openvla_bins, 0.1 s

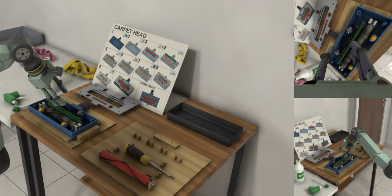R -318 -9 1220, 33 59 74, -16 80 -57, 48. Base. Camera 706, 4 -87 -48

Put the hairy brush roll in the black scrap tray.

122 131 122 134 138 145 102 128 128 128
